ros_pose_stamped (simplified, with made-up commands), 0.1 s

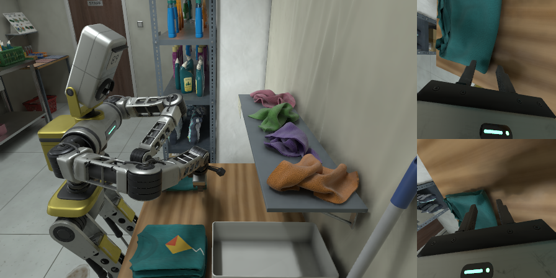R 443 -4 884, 0 46 -89, -1 -89 -46, 43. L 292 -9 885, 25 45 -86, 0 -88 -47, 45. Base. Camera 497 -945 1559, -2 89 -45, 100 2 -1
right_pose: {position: {x: 0.4431, y: -0.0040, z: 0.8838}, orientation: {x: -0.971, y: 0.004, z: 0.000, w: 0.239}}
right_gripper: {position: 0.0432}
left_pose: {position: {x: 0.2923, y: -0.0087, z: 0.8847}, orientation: {x: -0.963, y: 0.031, z: -0.120, w: 0.239}}
left_gripper: {position: 0.0451}
base: {forward: 0.0000, left: 0.0000, turn_left: 0.000}

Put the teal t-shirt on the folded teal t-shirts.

right_pose: {position: {x: 0.4423, y: 0.0008, z: 0.8718}, orientation: {x: -0.971, y: 0.004, z: 0.000, w: 0.239}}
left_pose: {position: {x: 0.2928, y: -0.0055, z: 0.8727}, orientation: {x: -0.963, y: 0.032, z: -0.120, w: 0.239}}
base: {forward: -0.0001, left: 0.0000, turn_left: 0.000}
